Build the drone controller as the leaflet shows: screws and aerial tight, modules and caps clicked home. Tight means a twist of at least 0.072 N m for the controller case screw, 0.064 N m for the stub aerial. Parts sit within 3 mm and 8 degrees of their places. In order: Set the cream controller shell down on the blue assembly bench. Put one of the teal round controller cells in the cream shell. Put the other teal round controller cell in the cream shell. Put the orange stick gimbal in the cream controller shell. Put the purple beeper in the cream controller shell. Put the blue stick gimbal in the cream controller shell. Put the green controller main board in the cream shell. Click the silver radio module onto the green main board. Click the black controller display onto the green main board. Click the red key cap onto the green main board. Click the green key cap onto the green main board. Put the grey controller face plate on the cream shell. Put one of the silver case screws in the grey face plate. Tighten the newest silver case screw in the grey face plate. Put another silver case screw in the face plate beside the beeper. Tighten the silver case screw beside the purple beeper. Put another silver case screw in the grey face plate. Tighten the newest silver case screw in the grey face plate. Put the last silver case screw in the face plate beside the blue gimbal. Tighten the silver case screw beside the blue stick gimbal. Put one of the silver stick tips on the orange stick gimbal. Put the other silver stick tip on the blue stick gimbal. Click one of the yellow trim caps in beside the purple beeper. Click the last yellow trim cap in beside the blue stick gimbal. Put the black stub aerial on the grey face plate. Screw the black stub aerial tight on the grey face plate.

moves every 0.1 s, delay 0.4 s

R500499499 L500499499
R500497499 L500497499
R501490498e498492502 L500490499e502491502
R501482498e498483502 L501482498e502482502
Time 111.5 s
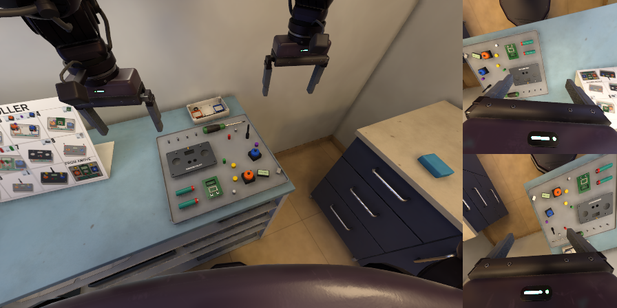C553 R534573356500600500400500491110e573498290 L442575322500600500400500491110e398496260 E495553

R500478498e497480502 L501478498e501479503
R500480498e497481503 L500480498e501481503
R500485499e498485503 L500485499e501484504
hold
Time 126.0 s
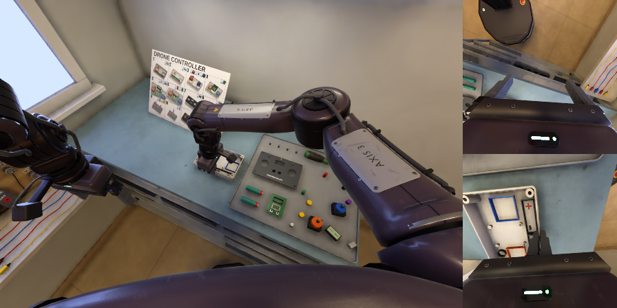C553 R478658346500600501459500409008e539558314 L421607295500600500401500515110e371525243 E495553

hold
hold
hold
hold
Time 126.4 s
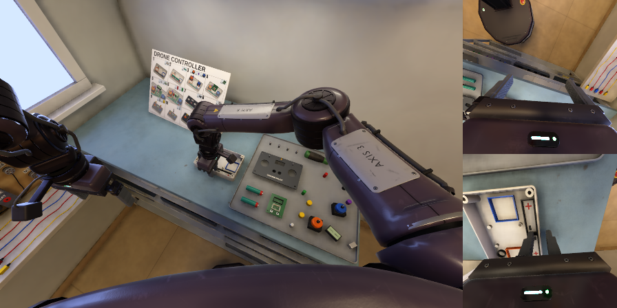C553 R479658346500600501459501409025e539558314 L421607295500600500401500515110e372525243 E495553

R503499500
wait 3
R502491498e499493501
R506481496e506486503
R521475489
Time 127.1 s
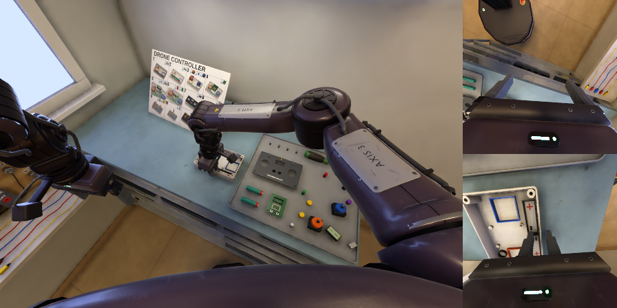C553 R479658346500600501459501409025e539558314 L421607295500600500401500515110e372525243 E495553

R536475482500500500506
R546483477
R551493474499500500500
R552498473e552494493
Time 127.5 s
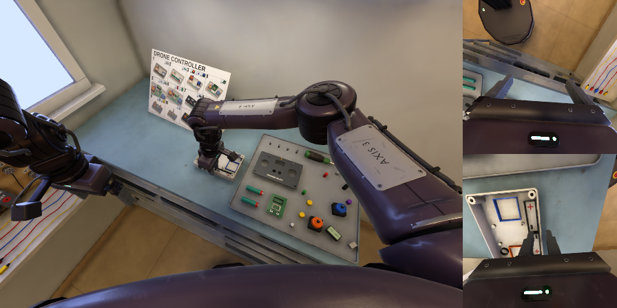C553 R480654346500600501459501409025e541555314 L421607295500600500401500515110e372525243 E495553

R550500474e548494489
R544502477
R536504481
R522506488
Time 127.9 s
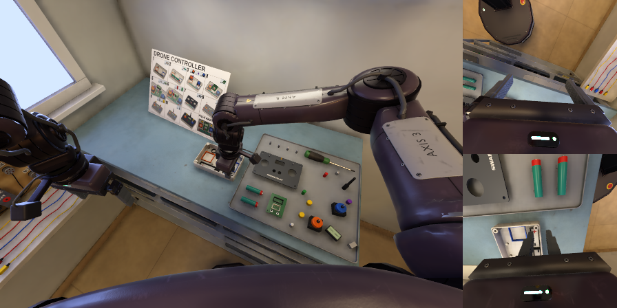C553 R498647336500600501459501409025e563549315 L421607295500600500401500515110e371525243 E495553

R509509494
R503507498
hold
hold
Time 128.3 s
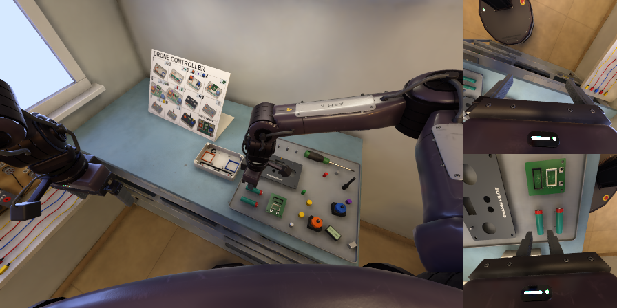C553 R517648327500600501459501409031e583548309 L421607295500600500401500515110e371525243 E495553

hold
hold
hold
hold
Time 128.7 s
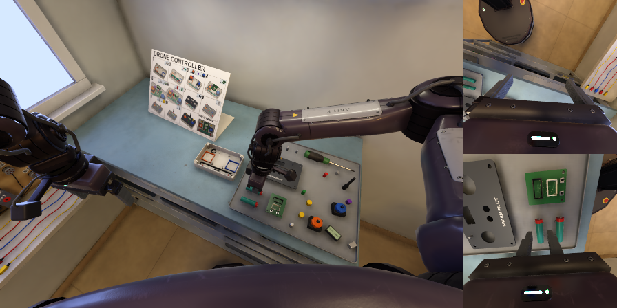C553 R520651325500600500459500409031e584550308 L421607295500600500401500515110e371525243 E495553

hold
R499509500
R499519501500499500500
R500521500
R500516499
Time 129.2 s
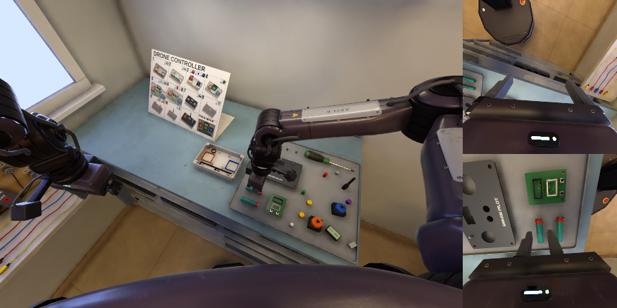C553 R520651326500600500459500409031e584550309 L421607295500600500401500515110e371525243 E495553

R501509498
R501502499
hold
R500499499500500500470
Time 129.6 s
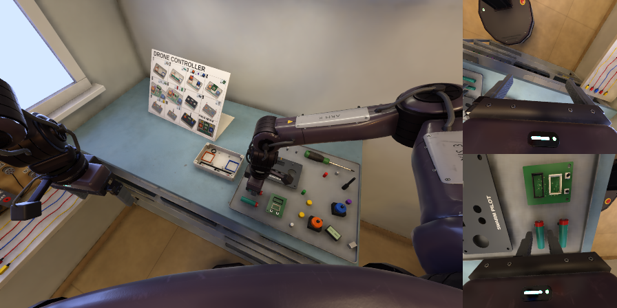C553 R519658326500600500460500409031e582553309 L421607295500600500401500515110e371525243 E495553

hold
hold
hold
hold
hold
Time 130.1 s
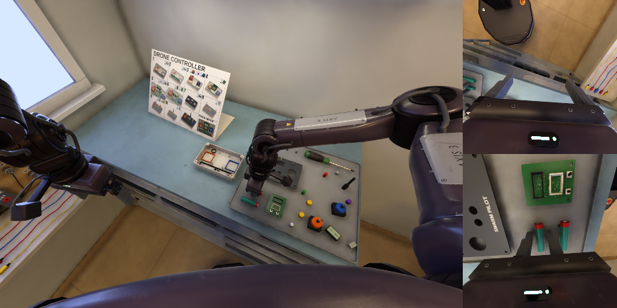C553 R519659326500600500460500409031e582555310 L421607295500600500401500515110e371525243 E495553

hold
R501500499
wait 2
R500489500
R496479502e499488501
R483476512498500501500e485487507
R468479522496501502500e470492511
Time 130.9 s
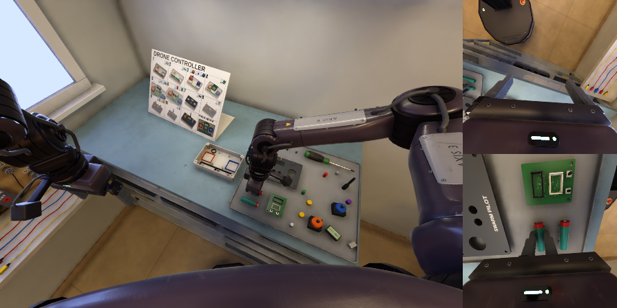C553 R519659326500600500460500409017e582555310 L421607295500600500401500515110e371525243 E495553

R457487530495501502500e456499514
R452496534494501502500e445505513
R455501531494501503500e445508508
R463502526496501503500
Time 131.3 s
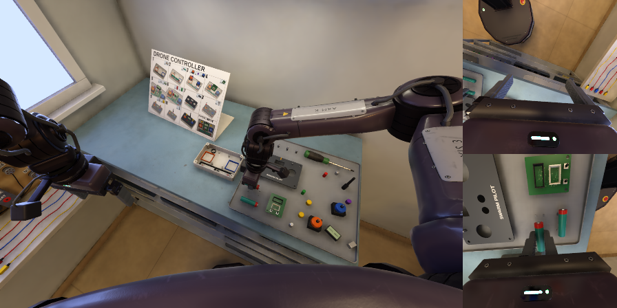C553 R513651330499600498459498409017e579551311 L421607295500600500401500515110e371525243 E495553

R479507516
R493511506
R500507501
hold
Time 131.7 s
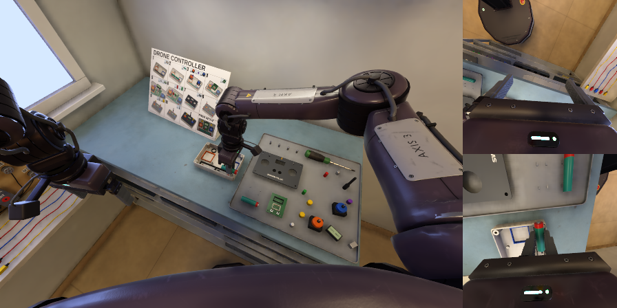C553 R494650344496599488458488410017e558551315 L421606295500600500401500515110e372525242 E495553

hold
hold
R500504499499501500500
R500508499
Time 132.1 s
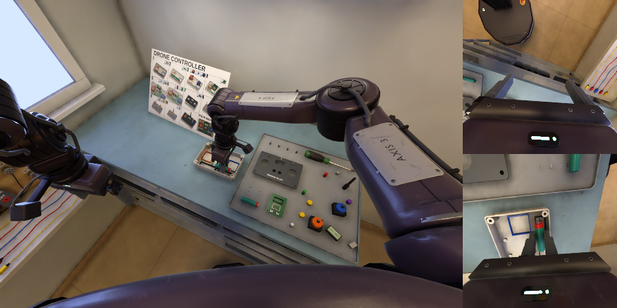C553 R490653347495599488458487410017e549555315 L421607295500600500401500515110e371525243 E495553

R501508498
R501506499
R502504499
hold
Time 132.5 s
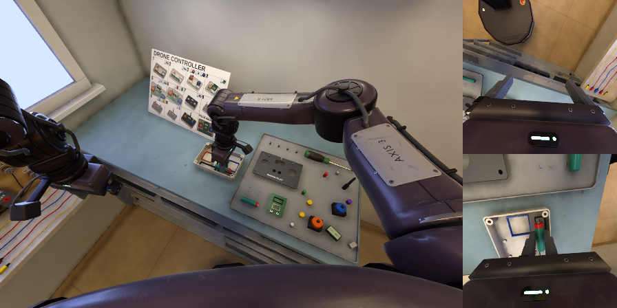C553 R489655347495599487457486411017e549555315 L421607295500600500401500515110e371525243 E495553

hold
hold
R501499499500500500510
R501499499500500500504
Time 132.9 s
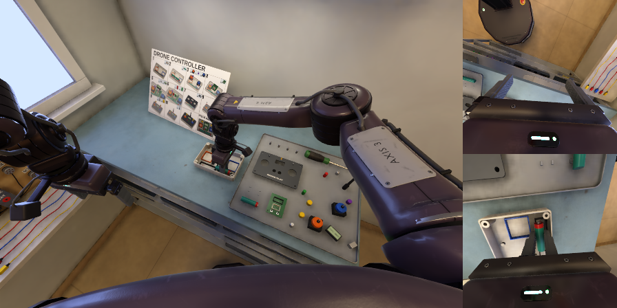C553 R489657347495599487457486411017e548557315 L421607295500600500401500515110e371525243 E495553

hold
hold
hold
hold
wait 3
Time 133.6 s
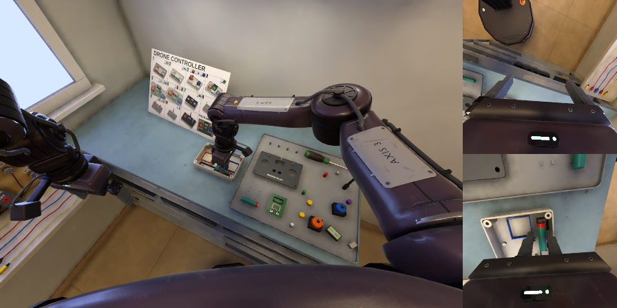C553 R489657347495599487457486411022e548557315 L421607295500600500401500515110e371525243 E495553

R501496500
R501494500
R502492499
R502492499
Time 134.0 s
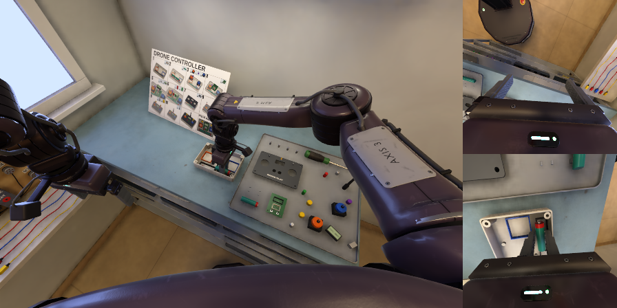C553 R489657347495599487457486411021e548557315 L421607295500600500401500515110e371525243 E495553

R501493500
R501495499
hold
hold
